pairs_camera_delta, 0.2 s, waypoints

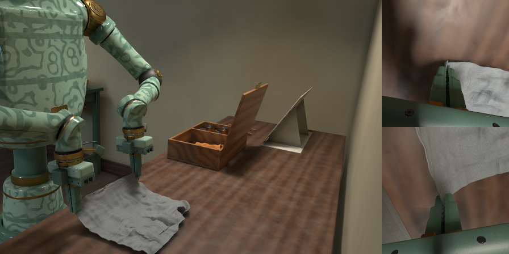R -297 206 842, 2 97 22, 89 8 -45, 2. L -176 148 1066, 3 98 22, 90 7 -43, 2. Base. Camera 516, 7 -96 -28

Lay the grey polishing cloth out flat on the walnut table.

R: position x=-24 y=+16 z=+16 rotation rx=-0.3 ry=+0.2 rz=-0.6 grip=-2 | L: position x=-23 y=+17 z=+17 rotation rx=+0.4 ry=-0.3 rz=+1.0 grip=-2 | base forward=+0 left=-1 turn_left=+0.0
